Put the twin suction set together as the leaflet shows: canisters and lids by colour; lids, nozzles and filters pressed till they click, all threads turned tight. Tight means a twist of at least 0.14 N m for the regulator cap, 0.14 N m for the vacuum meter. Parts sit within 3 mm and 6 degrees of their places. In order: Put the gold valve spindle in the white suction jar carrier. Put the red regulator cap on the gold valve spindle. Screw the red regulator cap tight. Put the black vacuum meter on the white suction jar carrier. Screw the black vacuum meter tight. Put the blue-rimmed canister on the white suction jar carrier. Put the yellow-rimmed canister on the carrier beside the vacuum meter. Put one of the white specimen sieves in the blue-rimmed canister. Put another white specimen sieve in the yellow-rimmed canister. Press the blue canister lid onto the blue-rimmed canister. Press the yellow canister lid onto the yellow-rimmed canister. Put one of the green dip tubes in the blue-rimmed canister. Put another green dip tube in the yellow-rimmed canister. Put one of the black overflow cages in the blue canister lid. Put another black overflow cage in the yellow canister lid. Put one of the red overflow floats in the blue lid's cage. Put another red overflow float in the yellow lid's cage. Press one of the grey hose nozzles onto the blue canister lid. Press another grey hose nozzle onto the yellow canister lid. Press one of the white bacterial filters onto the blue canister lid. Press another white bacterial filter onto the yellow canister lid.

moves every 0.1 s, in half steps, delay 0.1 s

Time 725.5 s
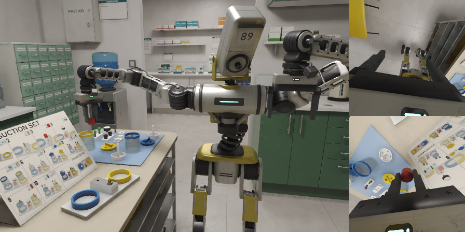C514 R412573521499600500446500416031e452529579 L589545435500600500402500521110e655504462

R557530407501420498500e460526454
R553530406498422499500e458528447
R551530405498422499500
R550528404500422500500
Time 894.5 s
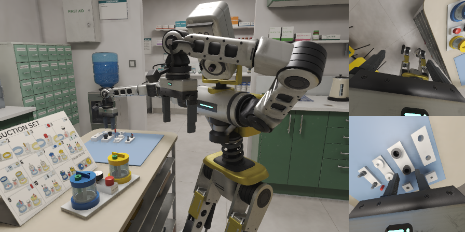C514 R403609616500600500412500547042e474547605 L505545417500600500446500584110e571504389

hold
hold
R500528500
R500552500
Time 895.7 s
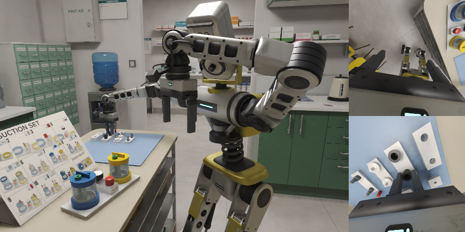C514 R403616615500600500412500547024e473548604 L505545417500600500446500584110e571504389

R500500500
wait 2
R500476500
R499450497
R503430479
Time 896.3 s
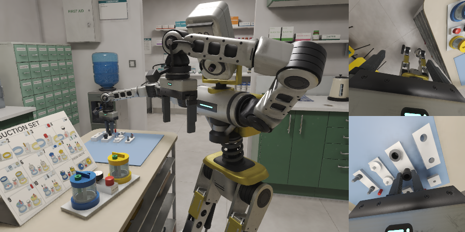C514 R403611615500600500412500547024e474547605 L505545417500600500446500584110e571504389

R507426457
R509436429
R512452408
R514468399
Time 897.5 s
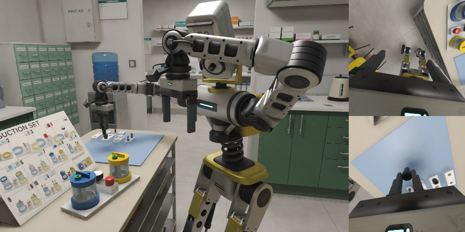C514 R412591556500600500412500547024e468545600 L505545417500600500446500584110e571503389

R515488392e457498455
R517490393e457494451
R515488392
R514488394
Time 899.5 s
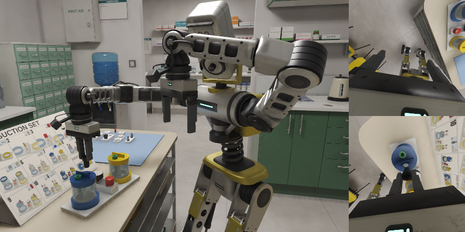C514 R427587449500600500412500547024e447540518 L505545417500600500446500584110e571504389

hold
hold
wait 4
R499500502
hold
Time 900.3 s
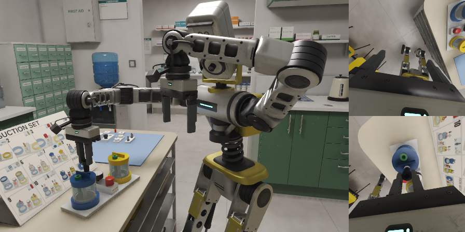C514 R427587449500600500412500547024e447541518 L505545417500600500446500584110e571504389

hold
hold
R502504501501500498500
R502508501
R500512500
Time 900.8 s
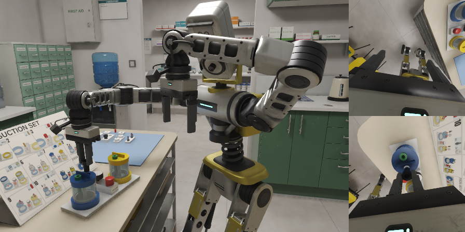C514 R427588449501600500412501547024e447541518 L505545417500600500446500584110e571504389

R500514500498500499500
R500514500
R500512500
R500508500
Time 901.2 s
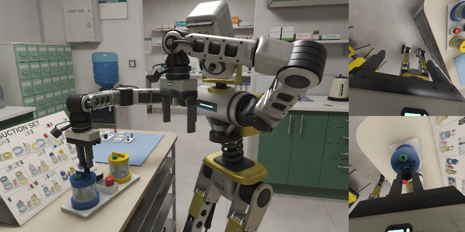C514 R427591449501600499412502547024e446543518 L505545417500600500446500584110e571504389

hold
hold
R500500500
R500504500
R500520500
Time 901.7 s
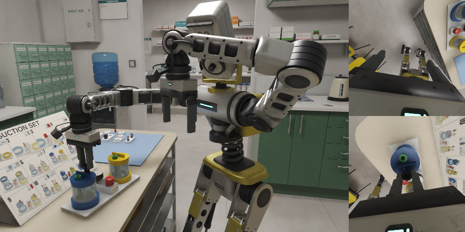C514 R427591449501600499412502547024e446543519 L505545417500600500446500584110e571504389

R500534500
R500530500
R500516500
hold
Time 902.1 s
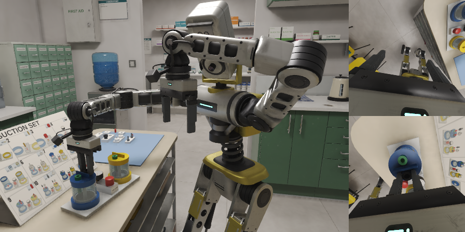C514 R427597449501600499412502547024e446546519 L505545417500600500446500584110e571504389

hold
hold
R498500499500500500514
hold
R500500500
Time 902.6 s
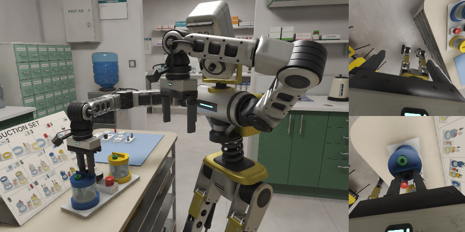C514 R427597449501600499412502547038e446546519 L505545417500600500446500584110e571504389

hold
R500492500
R500476500
R500462513
R500456538
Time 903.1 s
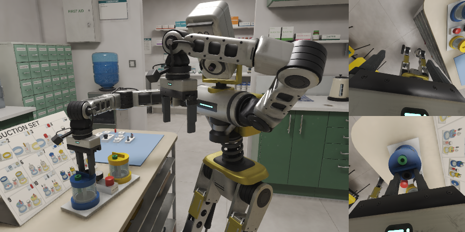C514 R427594449501600499412502547038e446544520 L505545417500600500446500584110e571504389

R497464567500500500504
R495486595
R495502610
R495510615
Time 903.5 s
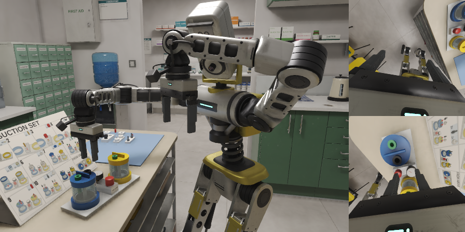C514 R426588465501600499412501547042e442543539 L505545417500600500446500584110e571504389

R495512615
R492514616
R490512615
R489512614
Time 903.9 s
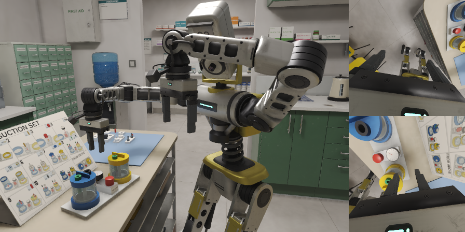C514 R425591493501600499412501547042e444545562 L505545417500600500446500584110e571504389

R489512614503498499500
R487512613
R484512614
R482512613500500500500
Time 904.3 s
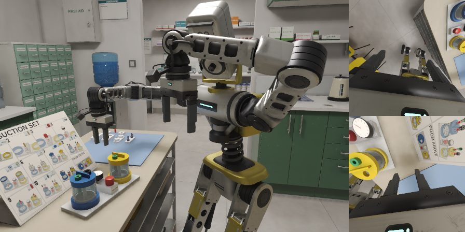C514 R422593514501600500411501546042e453546582 L505545417500600500446500584110e571504389

R480512612
R479510611
R477510611
R477512611502500501500
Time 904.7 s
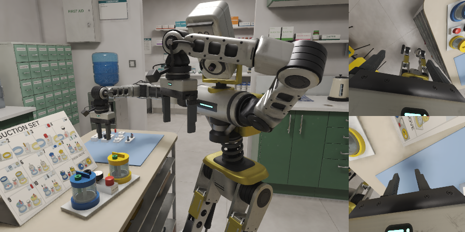C514 R418595538501600499411501546042e464547596 L505545417500600500446500584110e571504389

R474512612
R472512611
R471512610
R471510610
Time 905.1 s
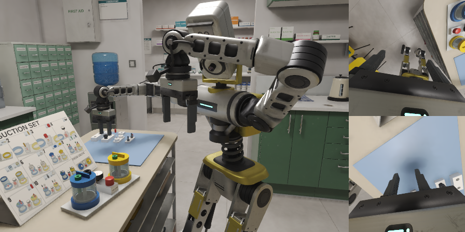C514 R412598562501600500411501546042e472546603 L505545417500600500446500584110e571504389

R469510609
R467512608
R465514607501498503500
R465518607
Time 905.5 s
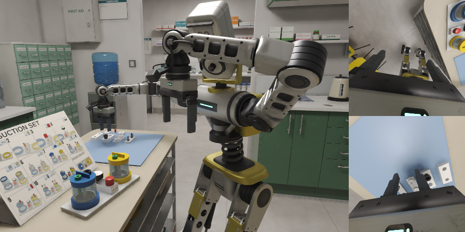C514 R406601585501600500411501546042e475546605 L505545417500600500446500584110e571504389

R472528588
R480542557
R490538526
R496520509
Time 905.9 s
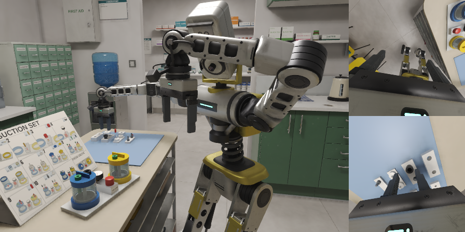C514 R400608602500600500411500545042e472547604 L505545417500600500446500584110e571504389

hold
hold
hold
hold
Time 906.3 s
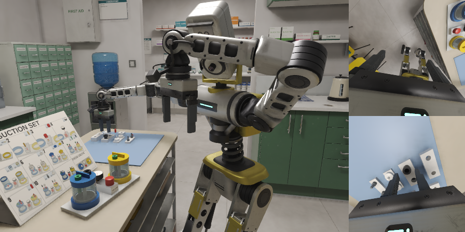C514 R400609602500600500411500545042e472547603 L505545417500600500446500584110e571504389

R500528500
R500552500
R498542499
R500514500
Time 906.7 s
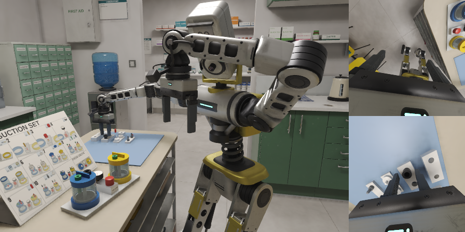C514 R400616602500600500411500545042e471548603 L505545417500600500446500584110e571504389

hold
hold
hold
R500500500500500500460
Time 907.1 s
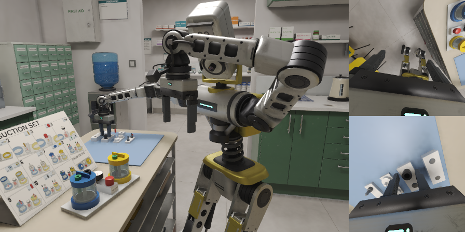C514 R400616602500600500411500545042e471548603 L505545417500600500446500584110e571504389

R500500500500500500460
R500500500500500500472
hold
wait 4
R500476500
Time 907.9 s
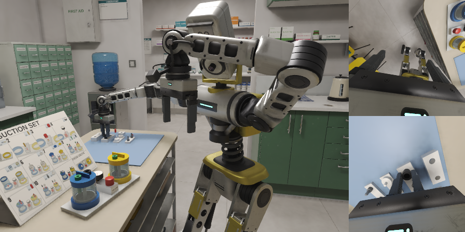C514 R400616602500600500411500545024e471548603 L505545417500600500446500584110e571504389

R500452496
R509440476
R520442452
R530452430
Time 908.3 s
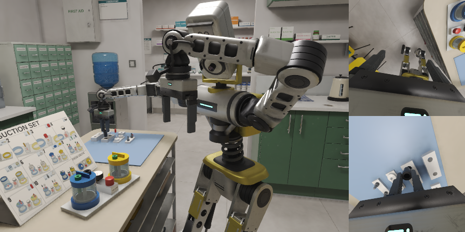C514 R403603595499600500411499545024e474546605 L505545417500600500446500584110e571504389

R538464414499500497500
R542474405
R542478401
R542480401
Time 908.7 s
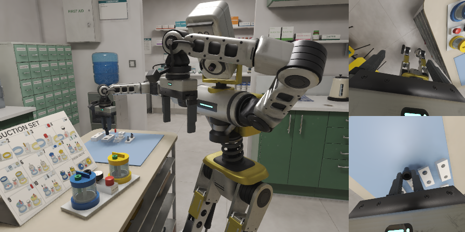C514 R412598575500600500411500545024e477545607 L505545417500600500446500584110e571504389

R542480401
R542480401
R542480401
R542480401
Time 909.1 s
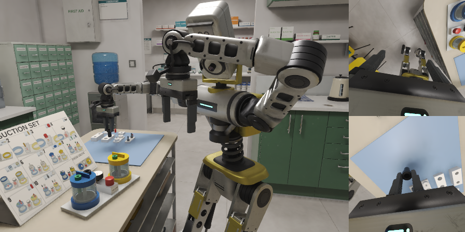C514 R421593554500600500411500545024e473546604 L505545417500600500446500584110e571504389

R542480401
R541480402
R541480402e453502458
R541480402e450498452
